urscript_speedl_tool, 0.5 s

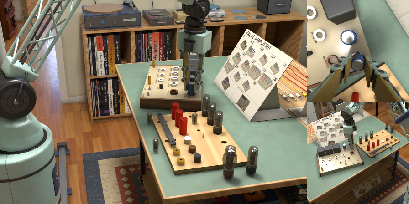R 165 706 1560, 0 100 0, 84 0 -54, 33. Camera 809, 0 45 89, 100 0 0

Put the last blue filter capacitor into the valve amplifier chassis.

speedl(in_tool([0.000, 0.000, -0.009, 0.00, 0.00, 0.00]), a=5)
rq_move(185)
